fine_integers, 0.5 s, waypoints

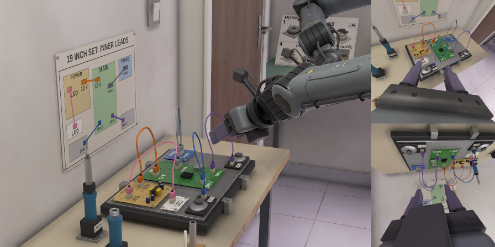R 386 -113 230, 81 14 -57, -17 99 0, 57. L 413 203 252, 63 -52 -57, -64 -77 0, 57. Base. Camera 169 1344 645, 27 -91 -30, -96 -28 0
38560,-11285,23031,-1785,21759,993,5679,41258,20278,25197,23885,-8656,12417,5666,0,0,0

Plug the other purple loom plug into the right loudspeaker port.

done
